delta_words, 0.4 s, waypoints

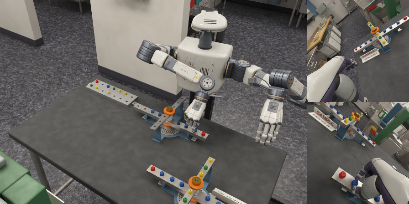R 212 897 956, -1 100 -2, -55 -2 -83, 5, tips 14 32 125, 15 60 126, 7 45 64, -10 42 57, -22 41 52. L 441 760 797, 0 100 0, 41 0 91, 96, tips 15 12 123, 21 -106 124, 4 -106 125, -13 -107 122, -28 -104 102. Base. Camera 971, 1 61 79, 100 -2 0

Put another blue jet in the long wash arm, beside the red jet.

R up 1 close 3t500501500i500501500m500500500r500500500l501499501 L right 0 B500500500
